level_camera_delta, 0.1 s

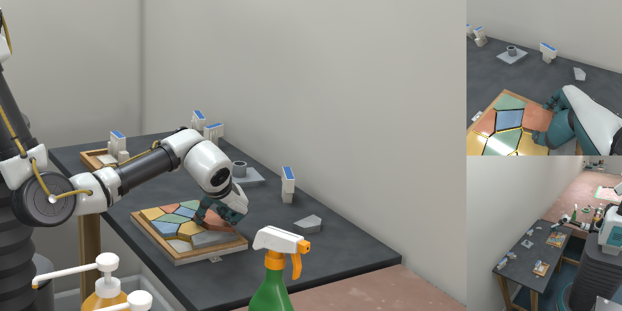R -13 725 1503, -36 87 35, 82 12 56, 29, tips 15 15 125, 15 74 125, 7 45 64, -10 42 58, -21 41 52. Camera 764, 2 36 93, 100 -4 0

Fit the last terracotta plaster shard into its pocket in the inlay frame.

R501502500497500504485t500508499i501492499m500500500r500499501l500500500
